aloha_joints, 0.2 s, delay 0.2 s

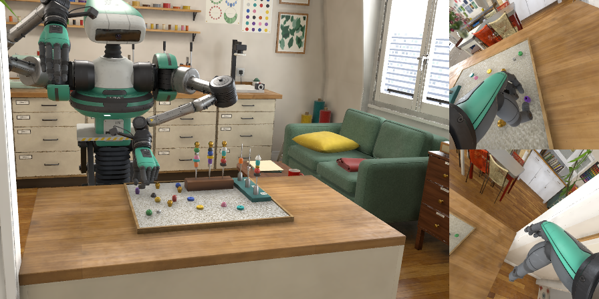R joints 110 40 -67 87 -107 97 -138, 575 -176 424, 0 0 -100, 100 0 0, 96, tips 15 -12 123, 21 106 124, 4 106 125, -13 107 122, -28 104 102. L joints 93 37 -115 126 33 -76 121, 427 50 32, 4 -17 -98, -97 -24 1, 12, tips 17 -28 107, 17 -66 108, 7 -43 74, -10 -40 66, -22 -39 60. Torso joints 285. Base. Camera 1923 -144 563, -92 30 -25, 30 95 5
[1.631, 0.653, -2.015, 2.194, 0.579, -1.320, 2.118, 0.12, 0.017, -0.028, 0.107, 0.017, -0.066, 0.108, 0.007, -0.043, 0.074, -0.010, -0.040, 0.066, -0.022, -0.039, 0.060, 1.925, 0.701, -1.175, 1.513, -1.875, 1.688, -2.406, 1.00, 0.015, -0.012, 0.123, 0.021, 0.106, 0.124, 0.004, 0.106, 0.125, -0.013, 0.107, 0.122, -0.028, 0.104, 0.102, 0.285, 0.000, 0.000, 0.000]

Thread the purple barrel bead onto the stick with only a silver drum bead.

[1.582, 0.631, -2.031, 2.154, 0.526, -1.305, 2.136, 0.04, 0.017, -0.032, 0.107, 0.019, -0.058, 0.108, 0.007, -0.043, 0.073, -0.010, -0.040, 0.066, -0.021, -0.039, 0.060, 1.924, 0.702, -1.175, 1.513, -1.875, 1.688, -2.407, 1.00, 0.015, -0.012, 0.123, 0.021, 0.106, 0.124, 0.004, 0.106, 0.125, -0.013, 0.107, 0.122, -0.028, 0.104, 0.102, 0.285, 0.000, 0.000, 0.000]
